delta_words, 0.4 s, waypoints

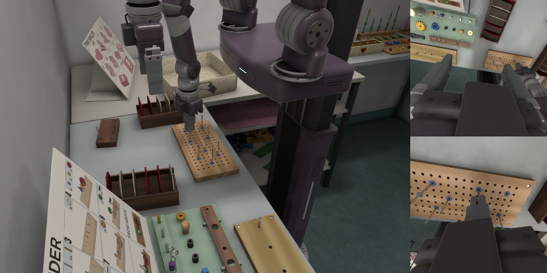R -50 633 955, 0 100 0, -62 0 79, 3. L -114 298 638, 0 100 0, -32 0 95, 94. Base. Camera 718, 0 58 82, 100 -1 0

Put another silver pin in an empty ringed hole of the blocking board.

R down 9 close 3 B500500500
